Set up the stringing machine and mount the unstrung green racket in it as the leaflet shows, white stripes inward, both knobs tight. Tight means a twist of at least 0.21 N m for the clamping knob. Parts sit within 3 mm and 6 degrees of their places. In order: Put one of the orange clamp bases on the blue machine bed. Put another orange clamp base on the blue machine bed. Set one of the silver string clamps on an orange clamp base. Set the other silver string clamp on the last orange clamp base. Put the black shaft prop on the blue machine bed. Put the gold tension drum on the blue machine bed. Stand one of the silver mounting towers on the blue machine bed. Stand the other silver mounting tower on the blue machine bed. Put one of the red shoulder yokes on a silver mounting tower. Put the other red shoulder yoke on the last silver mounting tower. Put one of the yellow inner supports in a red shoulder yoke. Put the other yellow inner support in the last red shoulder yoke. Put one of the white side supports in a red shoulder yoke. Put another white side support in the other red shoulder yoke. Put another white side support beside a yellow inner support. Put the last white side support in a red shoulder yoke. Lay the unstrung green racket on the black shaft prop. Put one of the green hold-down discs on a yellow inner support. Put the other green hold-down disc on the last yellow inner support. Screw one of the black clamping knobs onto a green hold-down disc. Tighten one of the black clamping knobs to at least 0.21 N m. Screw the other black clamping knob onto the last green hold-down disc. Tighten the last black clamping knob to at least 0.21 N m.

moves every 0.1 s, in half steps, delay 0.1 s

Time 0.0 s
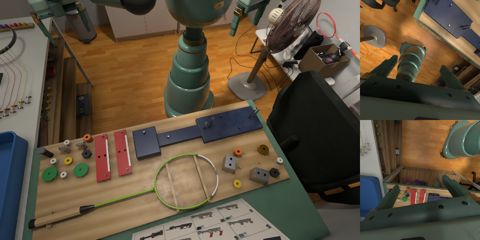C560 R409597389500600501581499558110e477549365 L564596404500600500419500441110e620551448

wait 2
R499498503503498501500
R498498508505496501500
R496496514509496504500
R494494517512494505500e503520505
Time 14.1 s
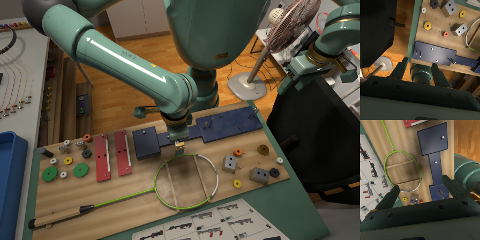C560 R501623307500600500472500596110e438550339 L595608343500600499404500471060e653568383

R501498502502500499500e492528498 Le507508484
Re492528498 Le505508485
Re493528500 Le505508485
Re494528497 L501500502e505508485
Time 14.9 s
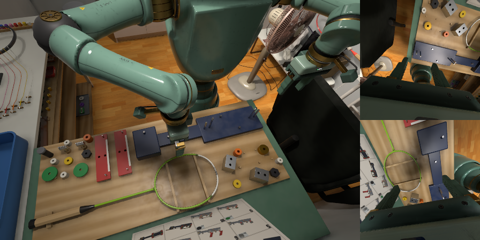C560 R501623307500600500472500596110e435562338 L595608343500600500404500471060e655571377

Re498522497 Le501506490
Re498522497 Le502506492
R500500500e498518497 L500500500e503506494
Re498518497 Le500506493
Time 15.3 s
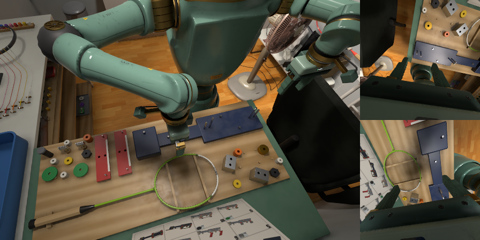C560 R501623307500600500472500596110e435566337 L595608343500600500404500471060e656572376

Re499514498 Le501504495
R501500502
Re499508498 Le501504497
hold
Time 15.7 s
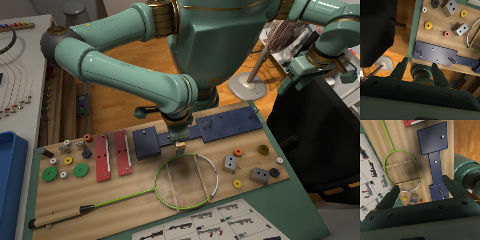C560 R501623307500600500472500596110e434568337 L595608343500600500404500471060e656573375

hold
hold
hold
hold
B500497501
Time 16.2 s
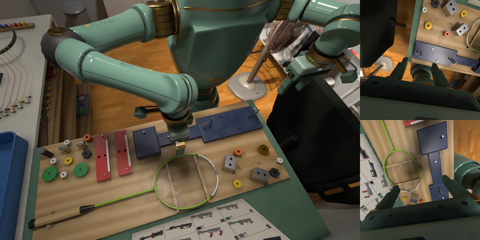C560 R501624307500600500472500596110e434569337 L595608343500600500404500471060e656573375

B500494501
B500495501
hold
hold
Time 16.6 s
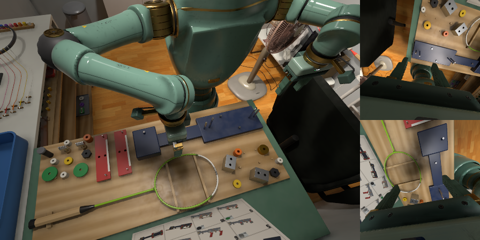C560 R499624306500600500471500596110e433569336 L593608342500600500404500471060e654573375

hold
L498500501
hold
hold
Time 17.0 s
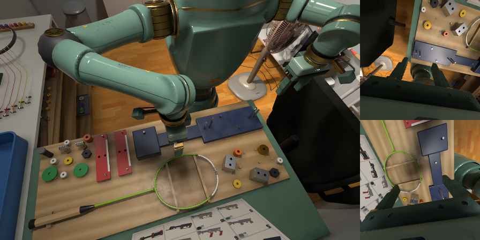C560 R500624306500600500471500596110e433569336 L593609342500600500404500471060e654573375

hold
R481492507500498500500
R456488512500496500500
R427500517500492500500
